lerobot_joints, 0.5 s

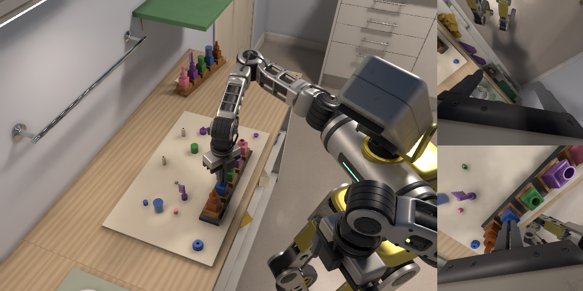R joints 101 70 -106 126 -90 83 129, 346 -273 923, 0 0 -100, -96 -28 0, 5. L joints -13 136 45 106 -40 97 -137, 329 234 1204, 0 0 -100, 0 100 0, 110. Torso joints 395. Base. Camera 640 445 1837, -26 -66 -70, -94 35 1
{"right_j1.pos": 101.0, "right_j2.pos": 70.4, "right_j3.pos": -106.2, "right_j4.pos": 126.1, "right_j5.pos": -90.3, "right_j6.pos": 83.3, "right_j7.pos": 128.6, "right_grip.pos": 4, "left_j1.pos": -12.6, "left_j2.pos": 136.0, "left_j3.pos": 44.7, "left_j4.pos": 106.1, "left_j5.pos": -39.7, "left_j6.pos": 96.5, "left_j7.pos": -136.9, "left_grip.pos": 100, "t1.pos": 395.1, "forward.pos": 0.0, "left.pos": 0.0, "turn_left.pos": 0.0}

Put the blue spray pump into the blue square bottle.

{"right_j1.pos": 100.8, "right_j2.pos": 70.7, "right_j3.pos": -106.3, "right_j4.pos": 126.2, "right_j5.pos": -90.6, "right_j6.pos": 83.0, "right_j7.pos": 128.6, "right_grip.pos": 17, "left_j1.pos": -12.6, "left_j2.pos": 136.0, "left_j3.pos": 44.7, "left_j4.pos": 106.1, "left_j5.pos": -39.7, "left_j6.pos": 96.6, "left_j7.pos": -136.9, "left_grip.pos": 100, "t1.pos": 395.0, "forward.pos": 0.1, "left.pos": 0.0, "turn_left.pos": 0.0}
